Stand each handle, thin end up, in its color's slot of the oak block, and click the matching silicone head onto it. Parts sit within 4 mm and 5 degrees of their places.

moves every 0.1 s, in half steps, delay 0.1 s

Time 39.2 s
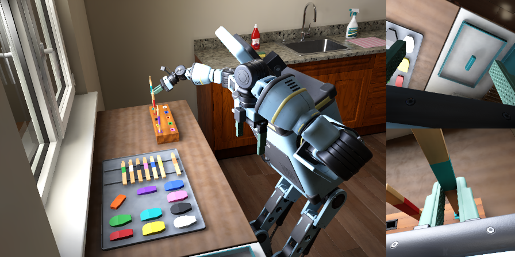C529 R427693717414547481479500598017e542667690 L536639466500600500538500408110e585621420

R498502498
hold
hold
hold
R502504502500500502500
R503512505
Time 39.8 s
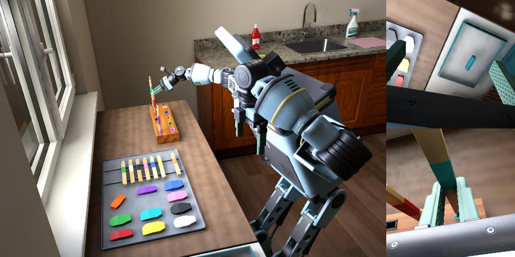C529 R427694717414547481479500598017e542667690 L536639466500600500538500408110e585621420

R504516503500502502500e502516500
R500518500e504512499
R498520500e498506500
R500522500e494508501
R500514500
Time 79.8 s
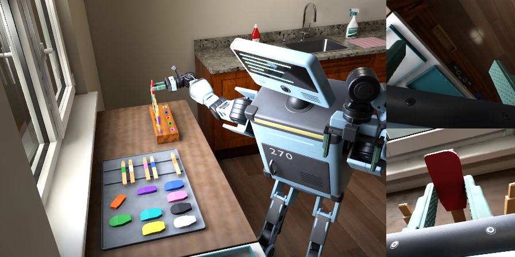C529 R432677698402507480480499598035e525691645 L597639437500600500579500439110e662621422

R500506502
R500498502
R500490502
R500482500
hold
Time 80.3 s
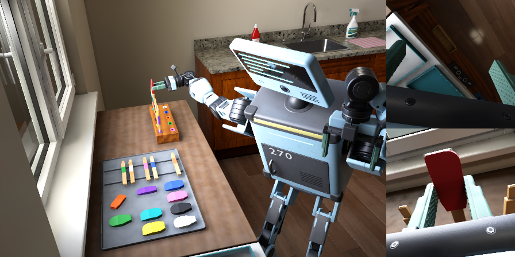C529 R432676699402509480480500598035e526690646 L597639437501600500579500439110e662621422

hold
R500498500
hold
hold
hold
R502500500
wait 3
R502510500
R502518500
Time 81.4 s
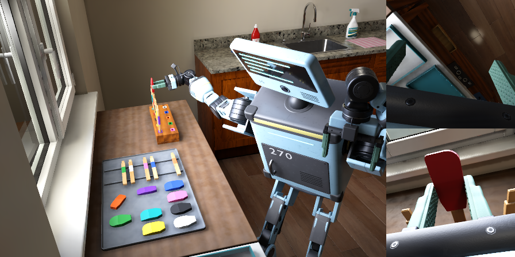C529 R432675698402508480480500598035e526689646 L597639437500600500579500439110e662621422

R500514500
hold
hold
hold
R500500500500500500527
hold
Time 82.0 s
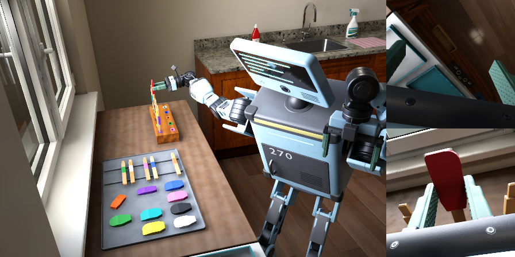C529 R433677698402508480480500598035e526690646 L597639437500600500579500439110e662621422

hold
hold
hold
hold
R516500503
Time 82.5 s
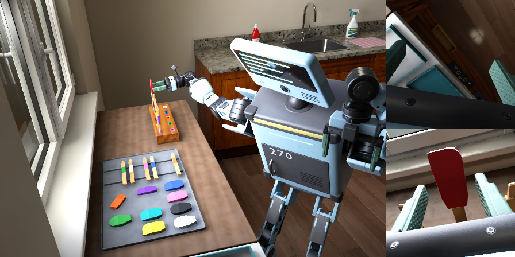C529 R433677698402508480480500598062e526690646 L597639437500600500579500439110e662621422

R543496509
R554490485498490498500
R541484433498472491500
R519482392497458487500
R500482371495452483500e494502499
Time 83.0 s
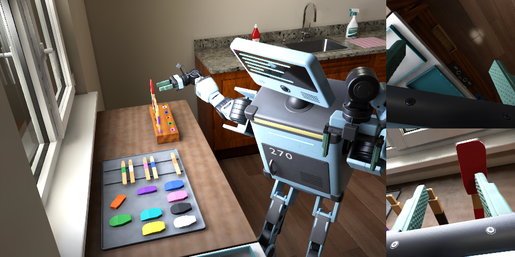C529 R442675690406512467467502595062e533692646 L597639437500600500579500439110e662621422

R492484363496450479500
R486484362497450477500
R486486364495452474500
R483488368498454473500
R481488367500454471500
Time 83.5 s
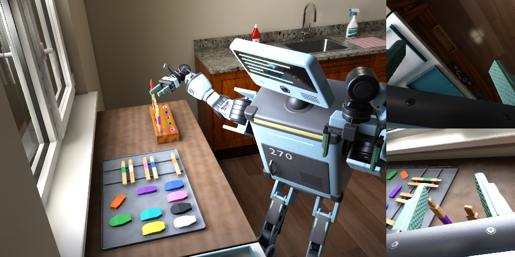C529 R440671654433527431432515572062e529690647 L597639437500600500579500439110e662621422

R480490369500456471500e444476494
R482492374500460469500e444470494
R481492375503462468500e451452498
R481494377505464468500
R479496377505466466500
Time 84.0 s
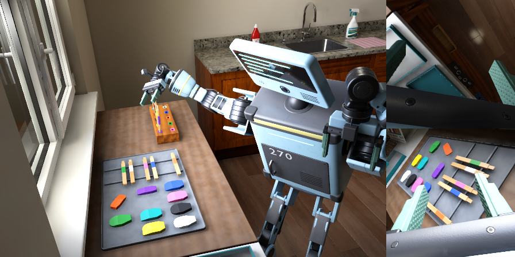C529 R435668619474542413417537542062e516681646 L597639437500600500579500439110e662621422

R478500379507470467500
R480502379509472467500
R482504382511474468500e419466456
R482506382511476468500
R480506379513478466500
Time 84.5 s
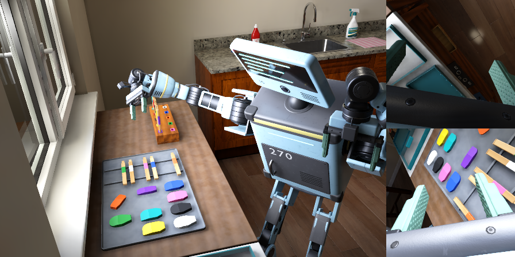C529 R430668586513551415423559524062e497670638 L597639437500600500579500439110e662621422

R482512380517480467500
R486516383521482470500
R487518385522486472500
R490520383524490472500
R492526382528492473500
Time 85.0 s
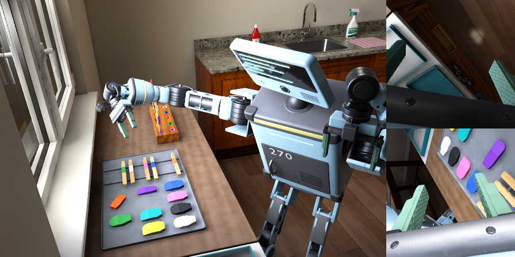C529 R426672554543557430440576524062e476659618 L597639437500600500579500439110e662621422

R494532382532496476500e448476395 Le502500500
R498534385535498481500e459476395
R503536386536502485500
R509544388542506486500
R515548391545508489500
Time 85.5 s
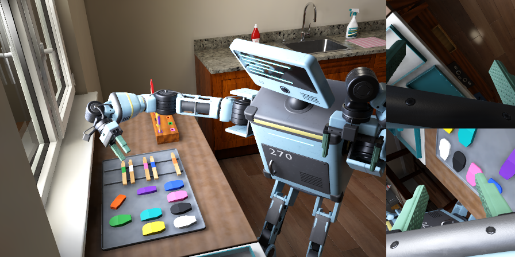C529 R426681522557566450455575548062e463654589 L597639437501600500579500439110e662621422

R520552394548510496500
R526558397549514500500
R531560400552516505500
R538564406553518509500
R541566411554518513500
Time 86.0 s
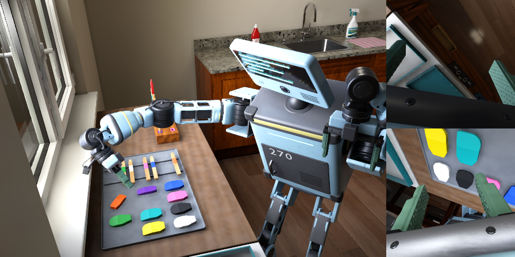C529 R433696494554582479465545582062e461653559 L597639437501600500579500439110e662621422

R546566418556520518500
R551566425552520523500
R544560448539514518500e532506425
R533554478518506510500e510508470
R518538500
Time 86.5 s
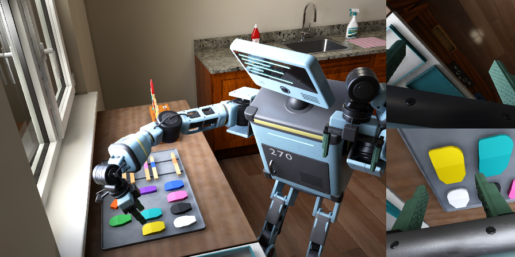C529 R446713475539592509476500597062e469655533 L597639437501600500579500439110e662621422

R507518506
hold
hold
hold
hold
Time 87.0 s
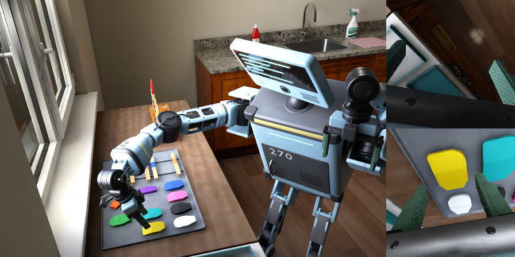C529 R448717475538592509476500597062e468656534 L597639437500600500579500439110e662621422

R498500500
R496500499
hold
hold
hold
R507508504
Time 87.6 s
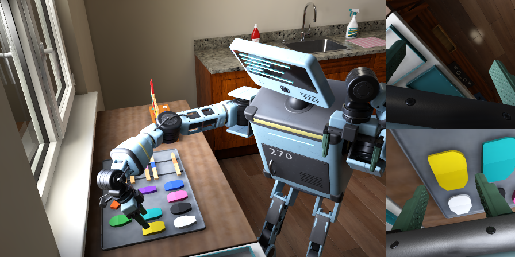C529 R447717475538592509476501597062e469656534 L597639437500600500579500439110e662621422

R515516505
R517520506500502500500
R516520503
R516526503
R514530503
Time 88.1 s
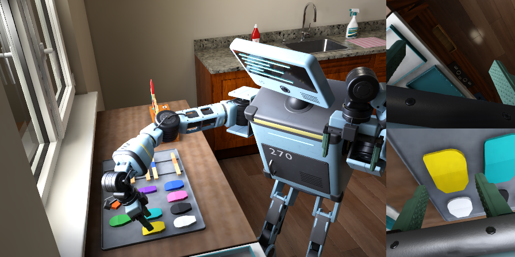C529 R450721476538592509477501597062e467656537 L597639437500600500579500439110e662621422

R512528502
R510524502
R508516502
R504510501
hold
